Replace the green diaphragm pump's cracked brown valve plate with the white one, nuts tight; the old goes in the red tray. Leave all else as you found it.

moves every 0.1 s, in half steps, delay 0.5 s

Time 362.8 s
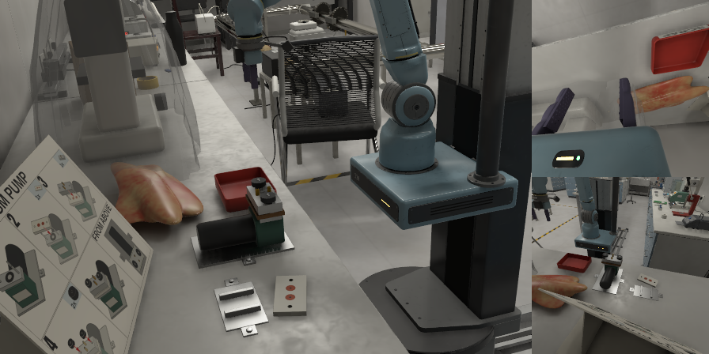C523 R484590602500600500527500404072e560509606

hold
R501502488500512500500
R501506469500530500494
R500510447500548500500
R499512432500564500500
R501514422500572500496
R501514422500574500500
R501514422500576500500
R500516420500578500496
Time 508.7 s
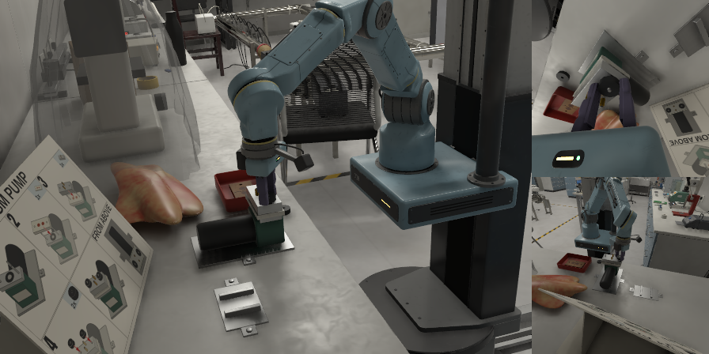C523 R489617489500600500436500423028e546540542

R502500511500596498500
R502500509500582498500
R503500507500564498500
R503500505500546500500
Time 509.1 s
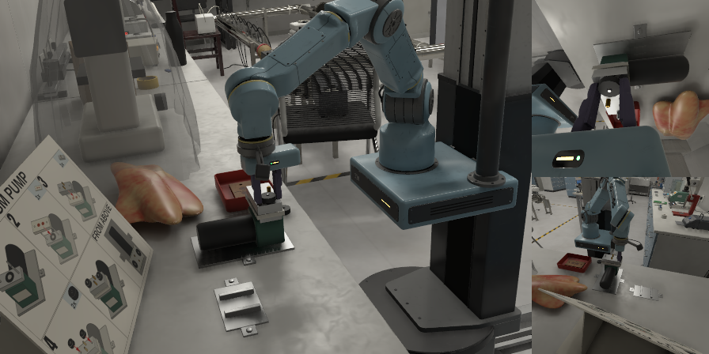C523 R488617491500600500401499485028e551542538

R503500503500526500500
R502500500
hold
hold
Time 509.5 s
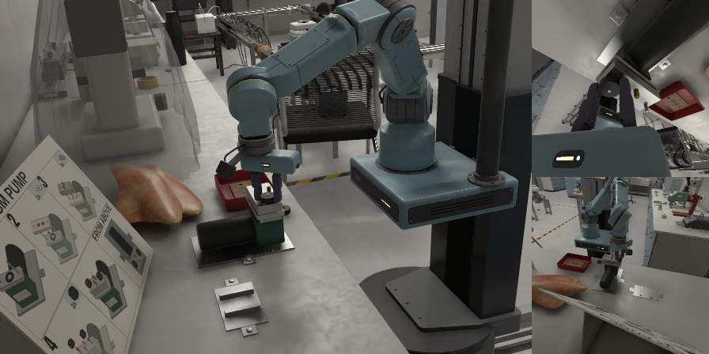C523 R488617493500600500413500549028e555543534

R500500500500504500511
hold
hold
hold
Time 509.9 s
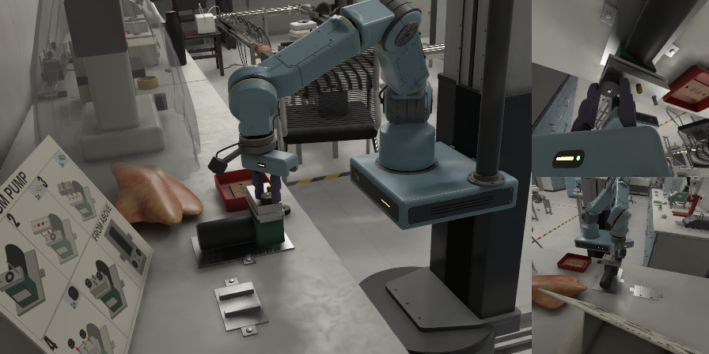C523 R488617494500600500421500561029e556544534

R500498500
R497494503
R497482505500494500500
R499470506500488500500
R506466512500464500500
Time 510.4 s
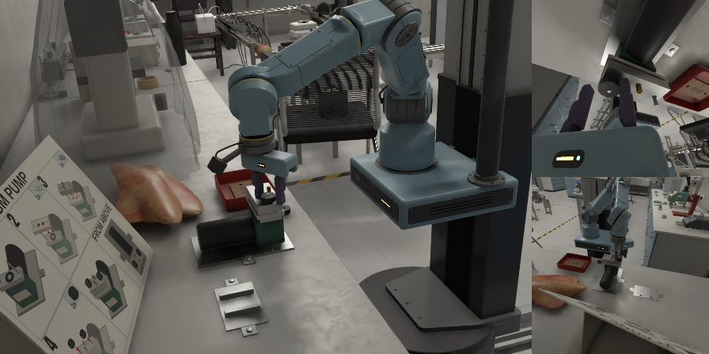C523 R488617494500600500422500562040e556544534

R509476523500426500500
R513484532500402500500
R513488534500396500500
R515488532498396500500
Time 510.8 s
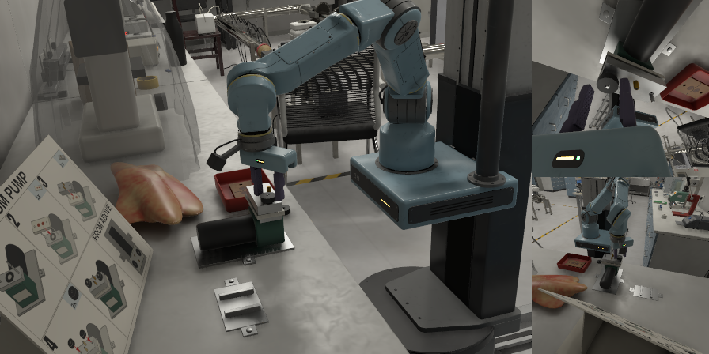C523 R488613494500600500419500559040e556542535

R515490532498394500500
R515492532500394500500
R513494532500394500500e495474540
R513496532500396500500
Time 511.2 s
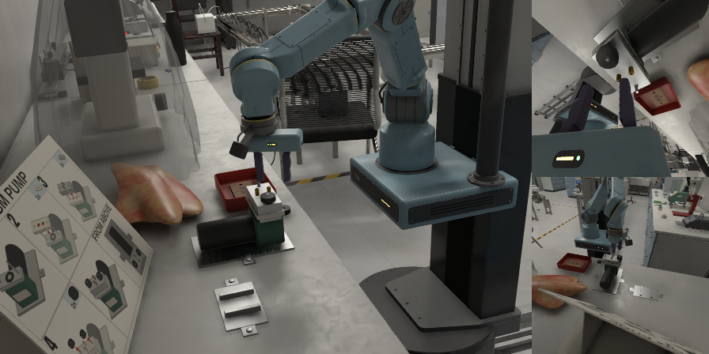C523 R490609500500600500400500497040e555533545

R515498532500396500500
R513506532500394500500
R513518532500396500500
R515532532500396500500
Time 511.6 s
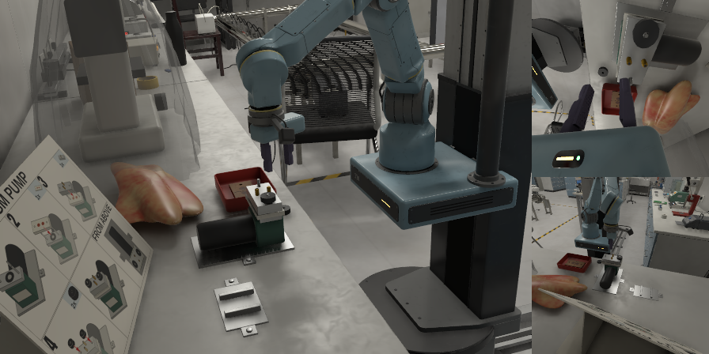C523 R493607508500600499433500426040e554526555

R515548532500394500500
R515556532500394500500
R515560532500394500500
R515560532498394502500
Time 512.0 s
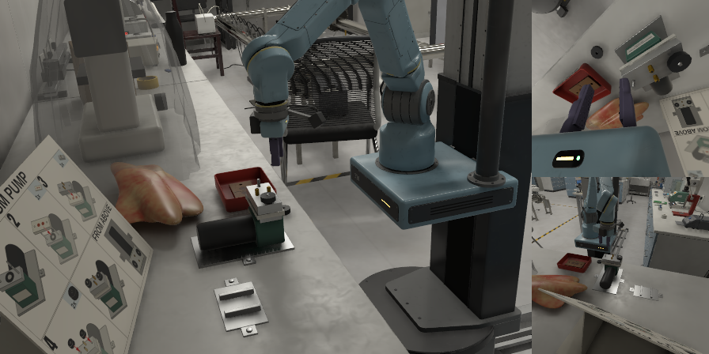C523 R497609514500600500505500400040e552522564

R513562534498394502500
R512554529500412500500
R508544518500440500500
R504530509500468500500
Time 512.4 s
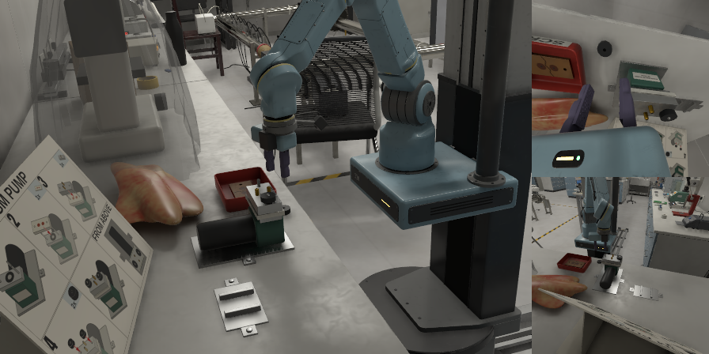C523 R500622522500600500581500442040e547521568

hold
hold
hold
R500516500500500500500
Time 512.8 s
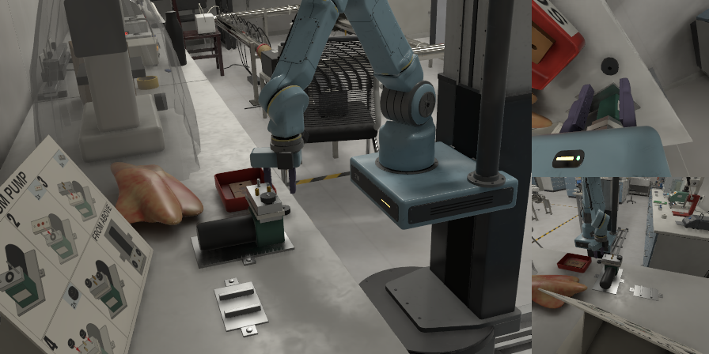C523 R502633527500600500600500496040e540523571

R498532500
R498538500
R498532500
R496522499
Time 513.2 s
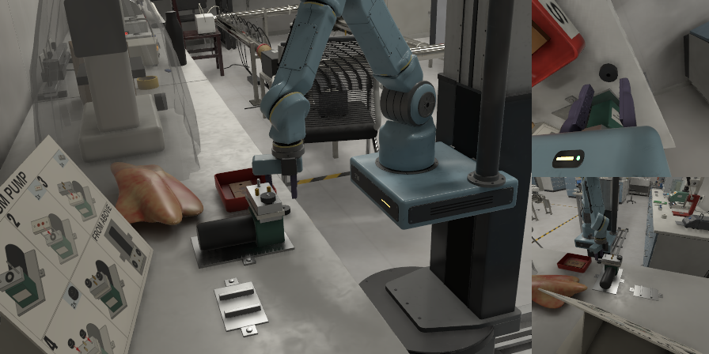C523 R503634528500600500600500498040e539524571

R494508501
R496500501
hold
R500500500500500500460
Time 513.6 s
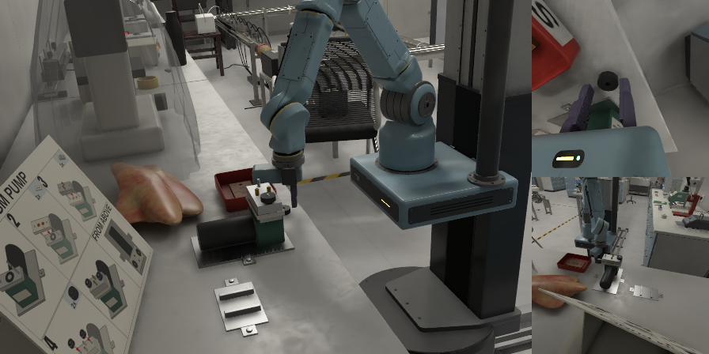C523 R502641528501600500600499498040e536527568

R500500500
hold
hold
hold
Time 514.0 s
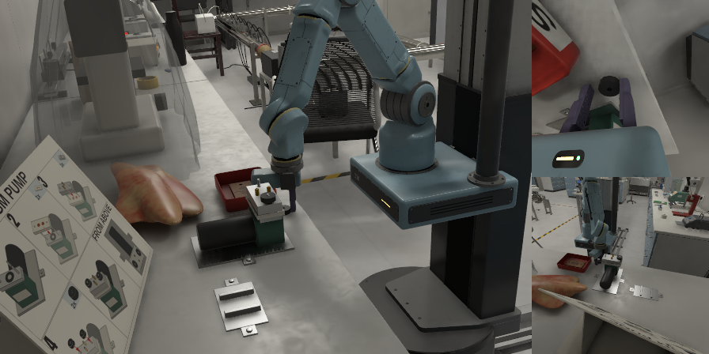C523 R501642528500600500600500498040e535528568

hold
hold
hold
R500482500
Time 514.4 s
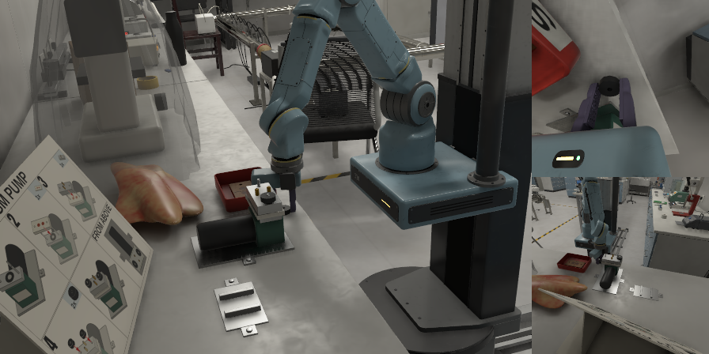C523 R501642528500600500600500498028e535528568

R498460500500496500500
R495434497500484500500
R492416492500472500500
R488404489500458500500
R487404487500446500500
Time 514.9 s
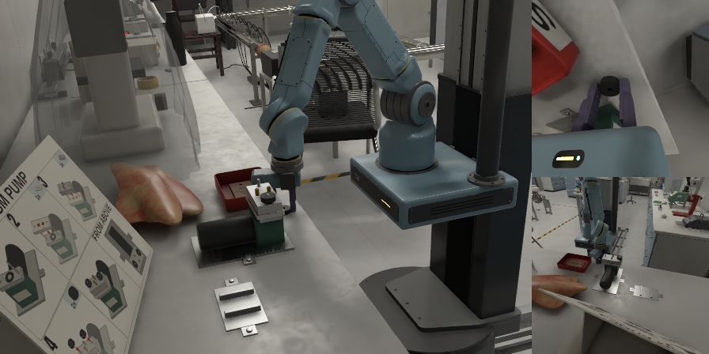C523 R501641528501600500600499498028e536527568

R481418483500428500500
R474434478500410500500
R473456475500404500500
R473470475500402498500
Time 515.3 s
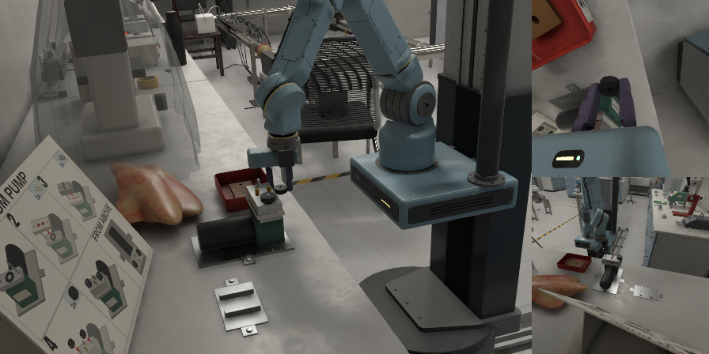C523 R500623526500600500598500518028e541521575

R473478475498400498500e470518497
R471486475498398500500
R471490473498398500500
R471494475500400500500
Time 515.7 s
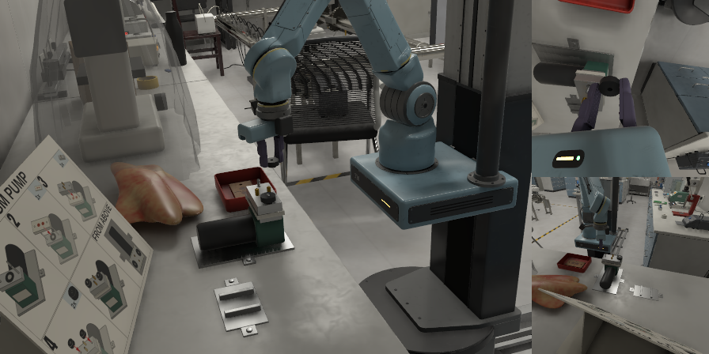C523 R494608521500600500562500578028e539520580

R476502480500414500500
R483512486500438500500
R490512491500464500500
hold
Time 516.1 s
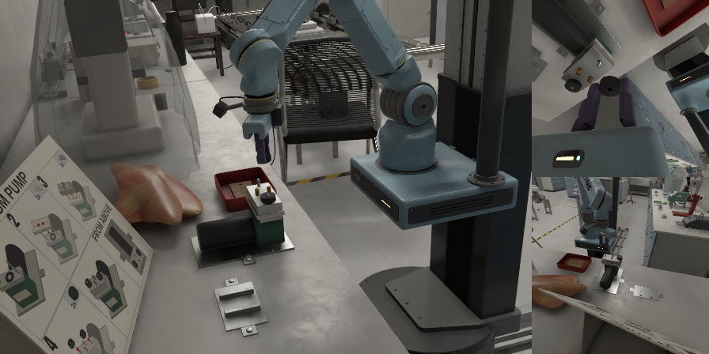C523 R489605516500600500500500600028e532525579

hold
R500500500
hold
R500510500500494500500
